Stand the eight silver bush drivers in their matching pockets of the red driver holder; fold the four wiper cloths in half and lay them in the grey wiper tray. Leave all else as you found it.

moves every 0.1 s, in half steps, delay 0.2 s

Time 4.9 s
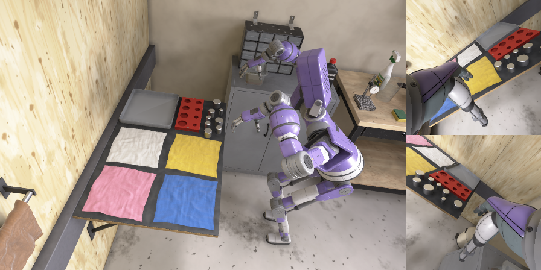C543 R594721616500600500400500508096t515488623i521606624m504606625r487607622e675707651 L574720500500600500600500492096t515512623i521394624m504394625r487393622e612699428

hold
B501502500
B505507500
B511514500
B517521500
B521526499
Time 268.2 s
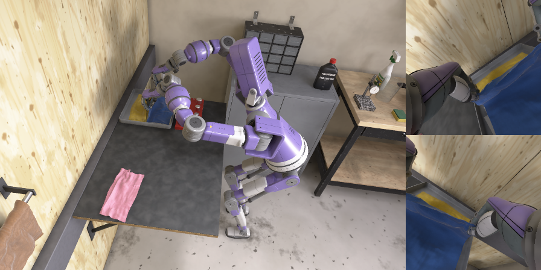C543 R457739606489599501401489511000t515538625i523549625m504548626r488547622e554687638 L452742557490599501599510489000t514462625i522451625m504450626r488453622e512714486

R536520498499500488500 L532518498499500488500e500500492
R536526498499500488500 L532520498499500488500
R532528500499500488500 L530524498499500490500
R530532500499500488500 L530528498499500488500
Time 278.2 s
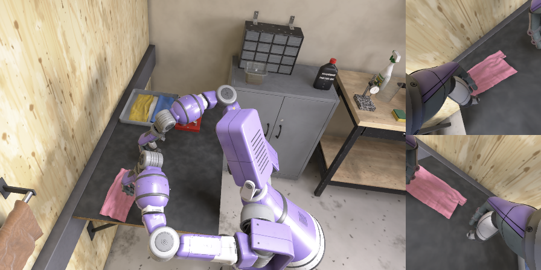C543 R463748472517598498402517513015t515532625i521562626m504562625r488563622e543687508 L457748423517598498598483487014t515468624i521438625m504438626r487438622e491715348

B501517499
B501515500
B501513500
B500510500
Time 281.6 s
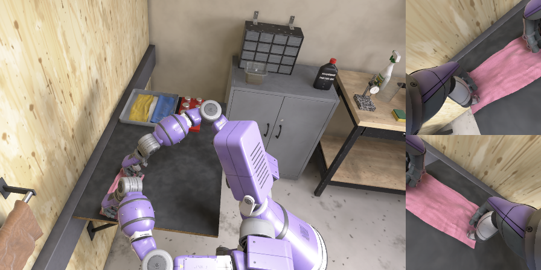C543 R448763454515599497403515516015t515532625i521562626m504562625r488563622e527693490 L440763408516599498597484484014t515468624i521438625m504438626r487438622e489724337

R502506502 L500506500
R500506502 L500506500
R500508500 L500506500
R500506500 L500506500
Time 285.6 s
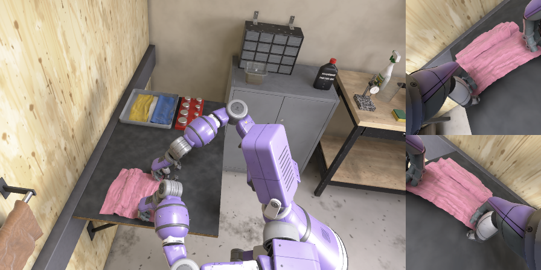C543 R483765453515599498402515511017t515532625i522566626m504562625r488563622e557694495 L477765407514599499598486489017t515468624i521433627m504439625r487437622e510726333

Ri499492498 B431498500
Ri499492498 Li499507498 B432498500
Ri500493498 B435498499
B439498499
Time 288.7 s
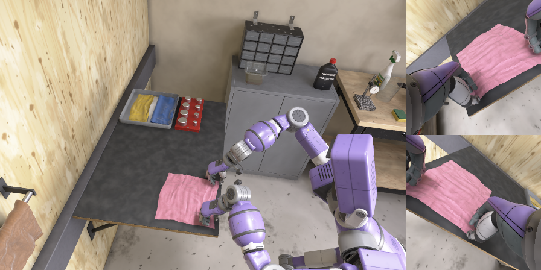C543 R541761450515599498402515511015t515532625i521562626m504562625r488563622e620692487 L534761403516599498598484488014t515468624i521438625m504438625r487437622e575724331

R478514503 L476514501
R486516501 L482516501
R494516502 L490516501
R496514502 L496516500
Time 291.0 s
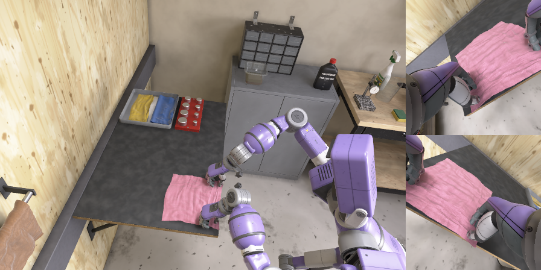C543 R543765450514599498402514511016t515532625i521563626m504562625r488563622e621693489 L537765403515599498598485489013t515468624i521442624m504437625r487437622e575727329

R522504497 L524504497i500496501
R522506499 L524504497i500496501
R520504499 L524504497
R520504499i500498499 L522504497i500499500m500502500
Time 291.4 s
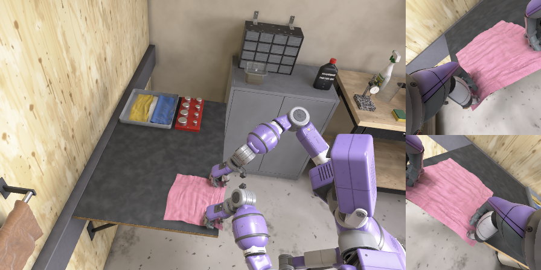C543 R547765449514599498402514511015t515532625i521560625m504562625r488563622e624693491 L542765402515599498598485489015t515468624i521439625m504437625r487437622e576727327

R518504499 L520506497
R514504499i500499499 L518506499m500500501
R512504499i500501500m500499500 L516506499i499503500m500499500
R510504501i500503501 L512506499i499505499
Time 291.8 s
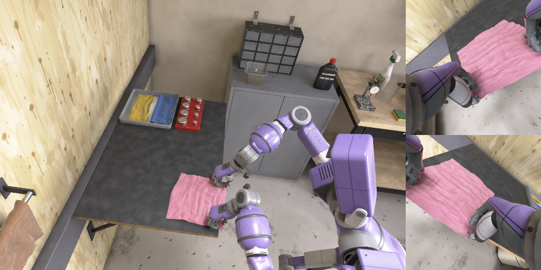C543 R550765449514599498402515511014t515532625i521558624m504563625r488563622e625693492 L545765402515599499598485489016t515468624i521435626m504439625r487437622e576728326

R506504500m500498501
Li500507499
Rm500497501
Ri500501500m500498500 Li500505499
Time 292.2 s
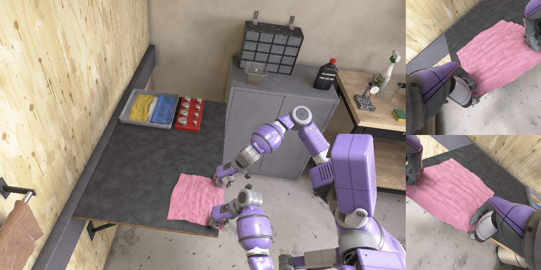C543 R551765449515599498402515511015t515532625i521561625m504563626r488563622e626693492 L546765402515599499598485489015t515468624i521437626m504438625r487437622e576728326

hold
R504502500 L504504500
R504494500500500500500 L504494500500500502500
R504484500500500504500 L504484500500500504500
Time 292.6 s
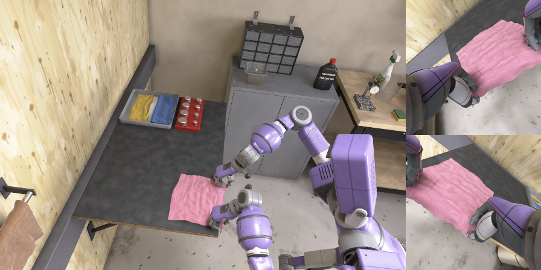C543 R551765449515599498402515511015t515532625i521562625m504561626r488563622e626693492 L546765402515599498598485489014t515468624i521440625m504438625r487437622e576728326

R504476500502500508500 L504478498500500508500i500499500
R504476500501500510500m500501500 L506478498501500512500i500497500
R506482500501500514500 L506482498501500516500i500497501e501486490
R506486502501500518500t500497500i500503500m500504500r500503500 L506486498503500516500t500504500i500494501m500496500r500496500e501488488
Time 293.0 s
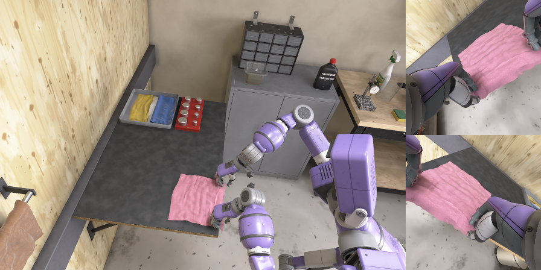C543 R552761449510599499401510511015t515532625i521562625m504561626r488563622e629692493 L547761402509600499599490489014t515468624i521440625m504438625r487437622e576726326

R510488503503500520500t500491500i500509500m500510500r500509500 L508488496503500518500t500510500i500489500m500491500r500491500
R510490503503500520500t500486500i500514500m500514500r500510500 L508490496503500522500t500515500i500485500m500486500r500487500
R512492503503500522500t500483500i500517500m500515500r500515500 L508492496503500524500t500518500i500483500m500484500r501489500
R512494505503500524500t500483500i500517500m500516500r500513500 L510494497503500524500t500517500i500484500m500484500r500484500
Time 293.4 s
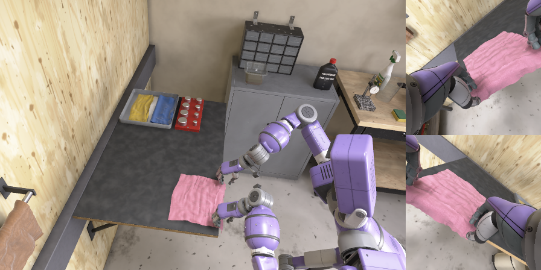C543 R553759450496600501401496511031t515524625i521570625m504570626r487570622e634694497 L548759401495600500599505489031t515476624i521430625m504430625r487429622e576724323

R512496503502500528500i500511500r500513500 L512496497502500526500t500511500
R512498501504500528500 L512498497502500528500
R514502499504500530500 L512502499502500530500
R514502499504500530500 L512504499502500530500
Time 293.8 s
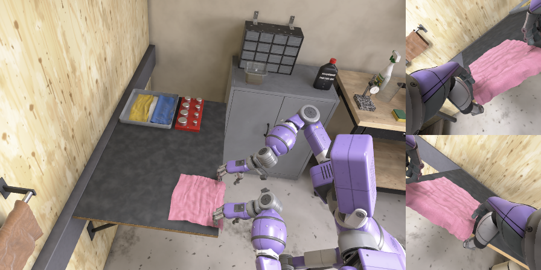C543 R555757450477597503403477511062t515508625i521586625m504585626r487585622e640699501 L550757401476597502596524489063t515492624i521414625m504414625r487414622e576725322

R516506499502500530500 L514506499504500530500e500502502
R516506499502500532500 L516506499504500532500
R514508499504500530500 L516506499504500532500
R506506500503500520500 L516508499502500528500
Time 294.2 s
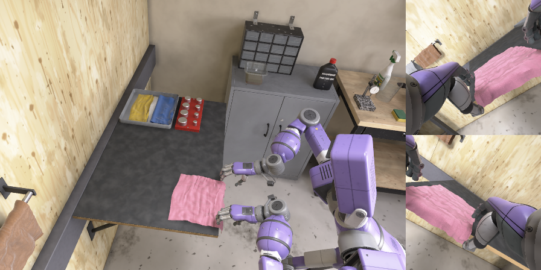C543 R558758450455589505411455511064t515507625i521586625m504586626r487586622e645707505 L552758400454589505588546490064t515493624i521414625m504414625r487414622e576726322

L508506498501500516500
L502502500
L500502500500498500500
hold
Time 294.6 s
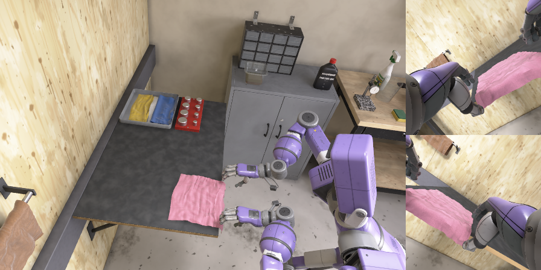C543 R558759450447585506416447510064t515507625i521586625m504586626r487586622e645711506 L553759400443582506582557490064t515493624i521414625m504414625r487414622e576728324

L500500500500500500500
L498500500
R498500500500498504500 L496500500500500502500
R496500500502498506500 L494500502502500506500
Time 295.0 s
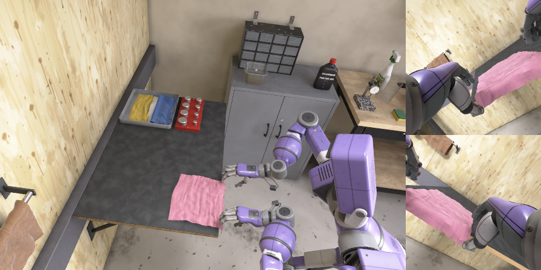C543 R558759450448585506416447510064t515507625i521586625m504586626r487586622e645710506 L553759400443582506581557491064t515493624i521414625m504414625r487414622e576728324

R494502502501500510500 L490502501501500510500
R492504502501500512500 L488504501501500510500
R492506502501500514500 L488504501503500512500
R492506500503500516500 L488504501503500516500e500500504
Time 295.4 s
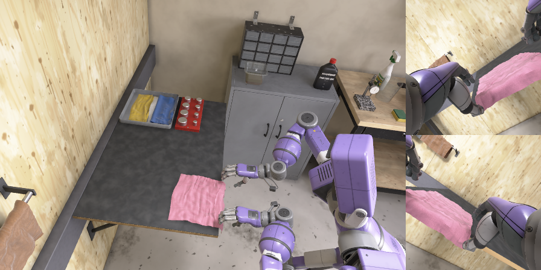C543 R557759450442581506419442509064t515507625i521586625m504586626r487586622e645712506 L551759401438579506578562491064t515493624i521414625m504414625r487414622e576729324

R494506500503498520500 L492508502503500518500
R494508500503498522500 L496510502503500520500
R496512502503500522500 L500512500503500522500
R498514500503500524500 L500514500503500522500
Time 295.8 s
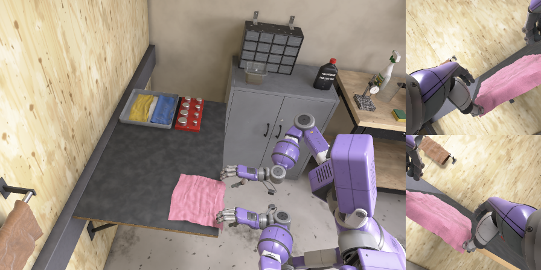C543 R555760450431572507428431507064t515507625i521586625m504586626r487586622e643715506 L549760401429570508570572493064t515493624i521414625m504414625r487414622e576730325

R500516500503500524500 L500516500501500522500
R500518500502500526500 L502520500503500524500
R502520500502500526500 L506520500503500524500
R506522498503500524500 L508522498503500522500e506542506
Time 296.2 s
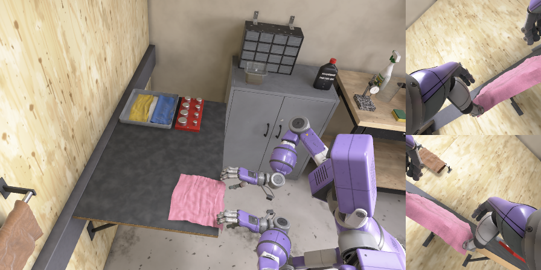C543 R554762451420559509441419506064t515507625i521586625m504586626r487586622e638719505 L549763401418557509556582494064t515493624i521414625m504414625r487414622e576734328

R510524499503500524500 L508524498503500522500e510554501
R510528499503500524500 L508528498503500522500e514560499
R506532500503500522500 L504530500503500522500e514554501
R502532500503500520500 L500534500501500518500e514546501
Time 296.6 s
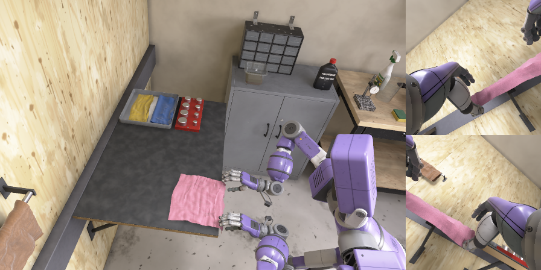C543 R556767450410543509457410504064t515507625i521586625m504586626r487586622e632726502 L550767401410542510542591496064t515493624i521414625m504414625r487414622e578744329

R496532500503500518500 L494530500501500516500e512536501
R488526499501500514500 L488522501501500512500e510528497
R476514503e471506482 L476512503e511524489
R468502504e473490484 L468502502e509518482
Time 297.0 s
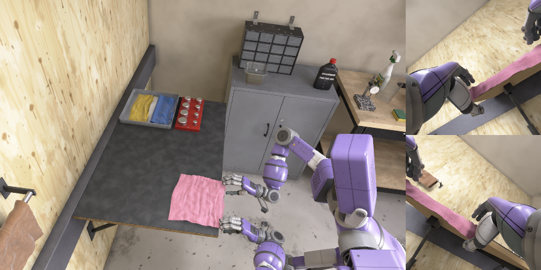C543 R555773450405531510469405503064t515507625i521586625m504586626r487586622e625732498 L549773401406531510531595496064t515493624i521414625m504414625r487414622e580752330

R472494502e480486491 L472494502e507512484
R482494501 L484494501e505508488
L492494502
R496498502 L498498500
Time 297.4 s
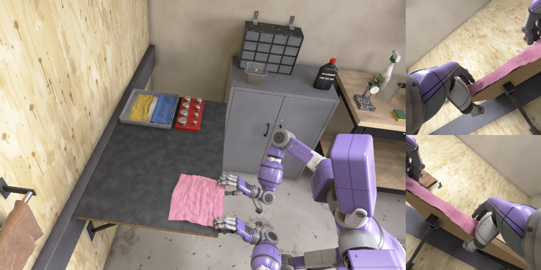C543 R549772451405531510470405503064t515507625i521586625m504586626r487586622e621730496 L544772401405531510531595497064t515493624i521414625m504414625r487414622e582755327

hold
hold
R502494500 L500494500
R502486500 L500488500e502504492
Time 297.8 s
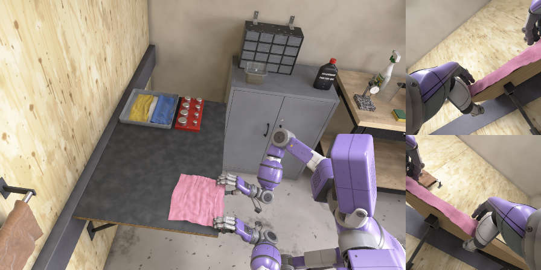C543 R549772451405531510469405503064t515507625i521586625m504586626r487586622e621730496 L544772401405531510531595497064t515493624i521414625m504414625r487414622e582755326

R502484500500502500500 L502486500e505510488
R502486498 L502486500e505510488
R502486498 L502488500e505508490
R502486500 L502488500e504508492
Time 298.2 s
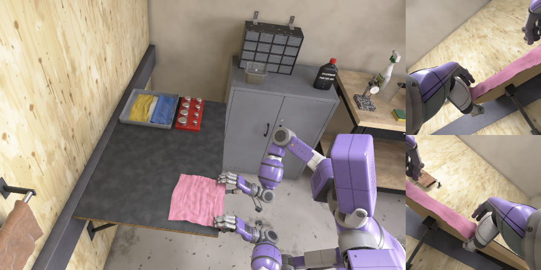C543 R549769451405531511469405503064t515507625i521586625m504586626r487586622e622729497 L544770401406531510531595496064t515493624i521414625m504414625r487414622e583756325

R506488500 L506488500e506510492
R510488499 L508488498e506510492
R508486498 L508488498e506510492
R506486498 L506488498e506510492
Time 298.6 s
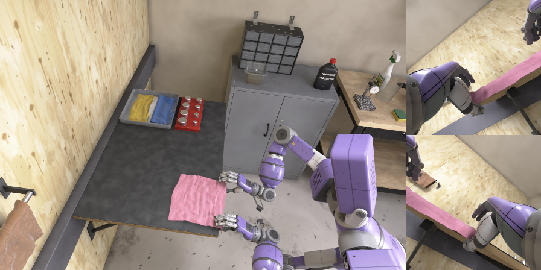C543 R550766451405531511469405503064t515507625i521586625m504586626r487586622e624727498 L545767401406531510531595497064t515493624i521414625m504414625r487414622e584758323

R506488500 L504488500e506510494
R506488500 L504488500e504508494
R508488498 L504488500e504508494
R510488499 L504486500e506510494
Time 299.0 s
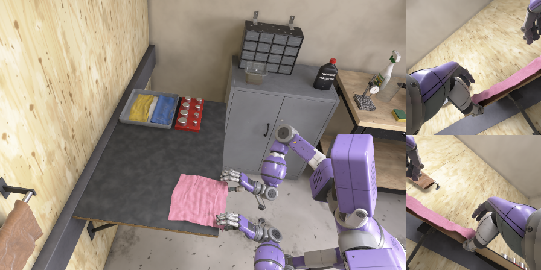C543 R552764451405531511469405503064t515507625i521586625m504586626r487586622e625726499 L546764401405531510531595497064t515493624i521414625m504414625r487414622e585760322

R510490499 L506488500e508512494
R510492499 L506488498e506510494
Le504506496
R504498500
